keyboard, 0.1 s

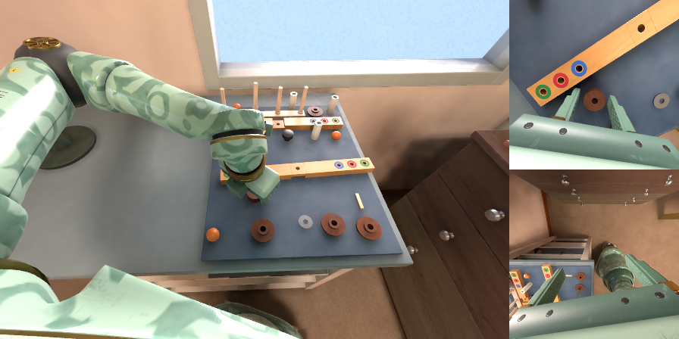R 430 172 88, 0 100 0, 26 0 -96, 110. L 0 404 230, 11 98 14, 77 0 -64, 51. Base. Head 18 54. Camera 430, 0 81 59, 100 0 0

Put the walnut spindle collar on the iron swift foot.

L> x28
